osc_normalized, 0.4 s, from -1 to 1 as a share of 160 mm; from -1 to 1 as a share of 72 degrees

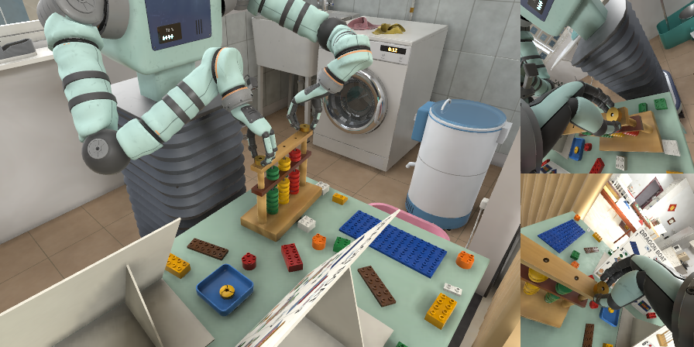R 417 -76 932, 0 -1 -100, 99 -11 1, 24, tips 12 21 104, 20 59 106, 5 57 106. L 396 112 933, 0 0 -100, 82 57 1, 25, tips 11 -20 105, 20 -58 105, 6 -57 106. Base. Camera 864 -548 1320, -57 60 -55, 74 68 -3

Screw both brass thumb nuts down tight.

[-0.007, 0.004, 0.005, -0.002, 0.006, 0.615, 0.08, 0.002, -0.043, 0.000, 0.000, 0.030, 0.000, 0.007, 0.047, -0.003, -0.002, 0.006, 0.003, 0.003, -0.002, 0.616, 0.07, 0.006, 0.035, 0.000, 0.000, -0.029, 0.000, 0.000, -0.047, -0.005, 0.000, 0.000, 0.000]
